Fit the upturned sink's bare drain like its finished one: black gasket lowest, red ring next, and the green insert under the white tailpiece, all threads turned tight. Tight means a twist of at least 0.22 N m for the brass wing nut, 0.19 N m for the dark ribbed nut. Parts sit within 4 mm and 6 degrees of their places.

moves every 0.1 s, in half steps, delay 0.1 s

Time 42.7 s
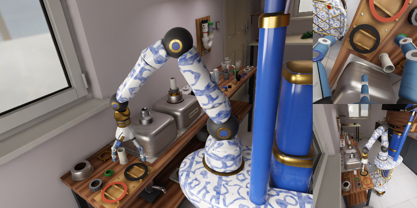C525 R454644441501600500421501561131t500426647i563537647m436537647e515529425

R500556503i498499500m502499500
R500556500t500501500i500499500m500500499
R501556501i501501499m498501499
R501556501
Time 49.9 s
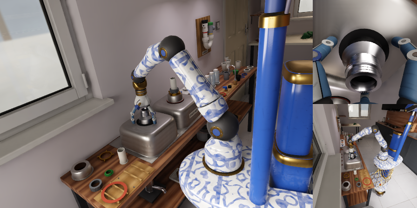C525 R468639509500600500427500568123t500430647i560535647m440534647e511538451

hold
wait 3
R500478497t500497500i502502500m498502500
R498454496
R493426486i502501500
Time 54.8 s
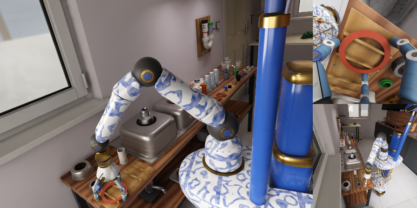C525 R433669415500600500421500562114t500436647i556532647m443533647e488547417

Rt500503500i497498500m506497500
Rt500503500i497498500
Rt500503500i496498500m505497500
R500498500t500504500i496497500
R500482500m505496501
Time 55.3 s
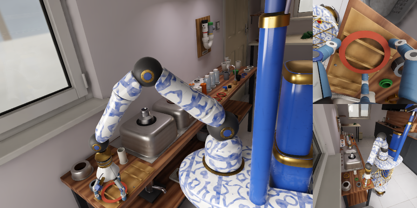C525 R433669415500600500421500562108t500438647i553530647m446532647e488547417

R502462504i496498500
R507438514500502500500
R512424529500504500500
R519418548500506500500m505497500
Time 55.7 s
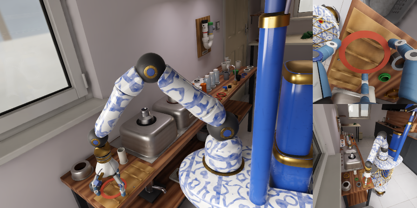C525 R434662416500600500422500562107t500438647i552530647m446531647e492543417

R525420565500506500500
R529424576501508499500
R531430580500508497500
R532436584500508497500
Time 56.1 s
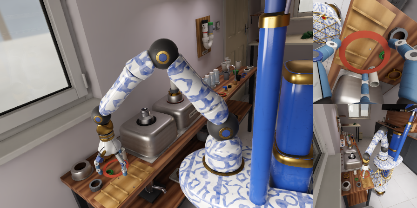C525 R439643430499600500425499566107t500438647i552530647m446531647e507533423

R532440587500506500500
R534444589500506500500
R535448590501508499500
R537452594501508499500
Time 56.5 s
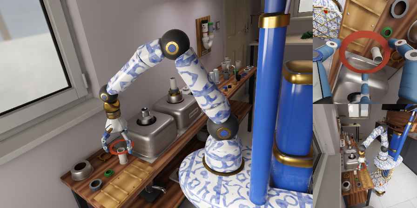C525 R446631449499600499428500570107t500438647i552530647m446531647e515529428

R536454596501508499500
R536456596501508499500
R536460596501506499500
R539462598500506500500
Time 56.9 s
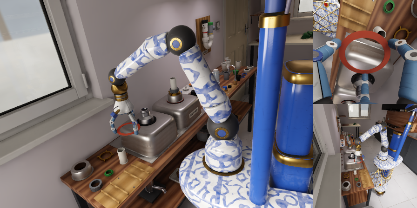C525 R453621469500600500433500574107t500438647i552530647m446531647e519528432

R537466600500508500500
R537472600500508500500
R537478600503506500500
R539486601503506500500
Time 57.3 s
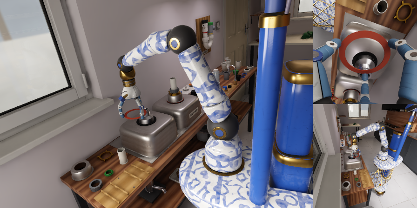C525 R460615487500600499436501577107t500438647i552530647m446531647e519529437

R536496593501508499500
R526512571
R517522544500504500500
R508518521
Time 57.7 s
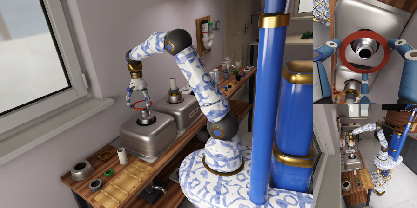C525 R467614506500600499440501580107t500438647i552530647m446531647e517532445

hold
R499500499503500500500
hold
hold
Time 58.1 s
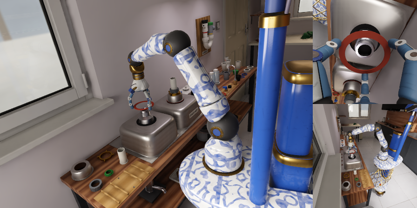C525 R468617508500600500440500580107t500438647i552530647m446531647e516533446

R501518499
R501538499
R500552500
R500556500
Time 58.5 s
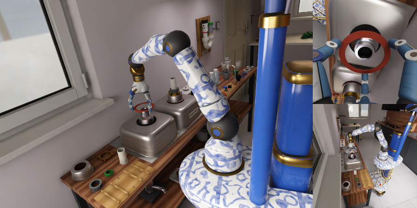C525 R468620508500600500440500580107t500438647i552530647m446531647e516533446

R500556500
R500554500
R500546500
R500534500
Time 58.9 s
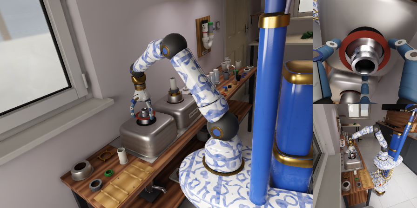C525 R468632508500600500440500580107t500438647i552530647m446531647e513536449

R500524500
R500518500
R500510500
hold
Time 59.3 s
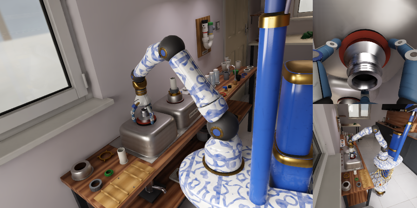C525 R468638508500600500440500580107t500438647i552530647m446531647e511537450

hold
Rt500503500i497498500m503497500
Rt500501500i499499500m501499500
Rt500499500i501500500m499500500
Rt500499500i501501500m499501500
Rt500498500i502501500m499501500
Rt500497500i502502500m498501500
Rt500494500i505503500m496503500
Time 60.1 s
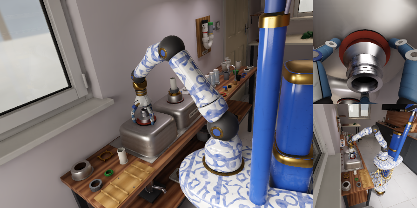C525 R468639508500600500440500580111t500436647i554531647m444532647e511537451

Rm496502500
Ri504502500
hold
hold
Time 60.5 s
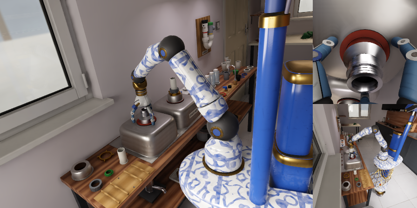C525 R468639508500600500440500580121t500431647i559534647m441534647e511537451

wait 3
R501482499501502501500t500499500i501501500m499501500
R500462497506504505500
R497444495515508510500
R491434489524510516500i501500499
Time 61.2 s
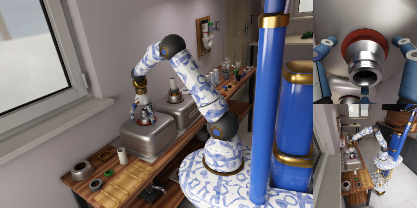C525 R468635508498600502441497581123t500430647i560535647m440535647e513536449

R480430480527510521500
R467434468527506524500
R445450454526502525500
R427468441523498525500
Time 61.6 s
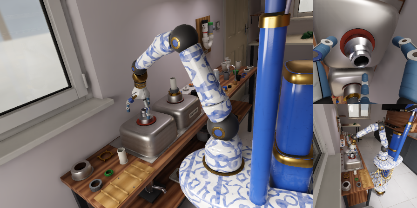C525 R464621505485597520449475582124t500430647i561535646m440535647e523528437

R417490434519496524500
R415508433516494525500
R415522433510494525500
R417528434506494527500
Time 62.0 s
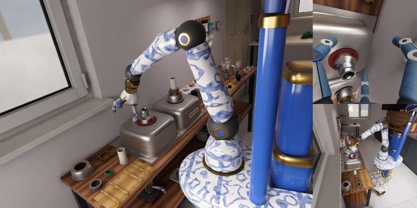C525 R447618492467589533453454576124t500430647i561535646m440535647e526525429

R418534439502492525500
R420540440499492526500
R418544441495494527500
R418548441490494526500
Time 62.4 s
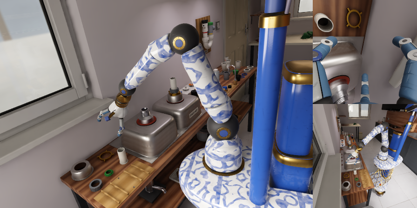C525 R429624478450580533459445573124t500430647i561535646m440535647e519527427

R421552444487492526500
R422554447483492525500
R423556448479492524500
R423558451476492524500
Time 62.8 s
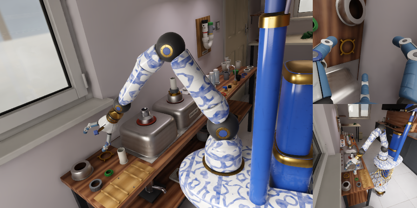C525 R409636464434572522466445577124t500430647i561535646m440535647e505535434

R426562456473492524500
R431562463473494522500
R447554475475496516500e460564569
R465542488479496511500e474552557
